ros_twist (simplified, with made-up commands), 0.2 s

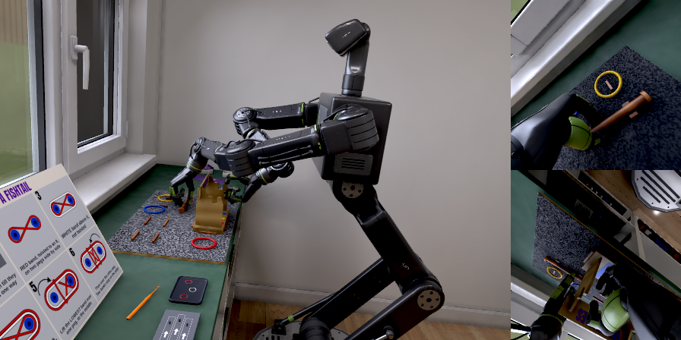R 397 -69 116, 100 -6 0, 0 1 -100, 11, tips 17 28 106, 18 66 108, 6 43 74, -10 40 66, -21 39 60. L 537 -123 28, -20 1 -98, -98 0 20, 10, tips 15 -34 125, 24 -59 126, 7 -59 125, -10 -40 65, -21 -39 59. Base. Camera 285 1239 515, 1 -97 -24, -99 -3 10

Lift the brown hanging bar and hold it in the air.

right_twist: {linear: {x: 0.000, y: 0.000, z: 0.000}, angular: {x: 0.00, y: 0.00, z: 0.00}}
right_gripper: {position: 0.011}
right_thumb: {thumb_x: 0.000, thumb_y: 0.000, thumb_z: 0.000}
right_index: {index_x: 0.000, index_y: 0.000, index_z: 0.000}
right_middle: {middle_x: 0.000, middle_y: 0.000, middle_z: 0.000}
right_ring: {ring_x: 0.000, ring_y: 0.000, ring_z: 0.000}
right_little: {little_x: 0.000, little_y: 0.000, little_z: 0.000}
left_twist: {linear: {x: 0.000, y: -0.003, z: 0.005}, angular: {x: 0.00, y: 0.00, z: 0.00}}
left_gripper: {position: 0.000}
left_thumb: {thumb_x: 0.000, thumb_y: -0.024, thumb_z: -0.005}
left_index: {index_x: -0.004, index_y: 0.015, index_z: -0.006}
left_middle: {middle_x: 0.000, middle_y: 0.011, middle_z: -0.002}
left_ring: {ring_x: 0.000, ring_y: 0.000, ring_z: -0.006}
left_little: {little_x: 0.000, little_y: 0.000, little_z: -0.007}
cmd_vel: {linear: {x: 0.000, y: 0.000}, angular: {z: 0.00}}
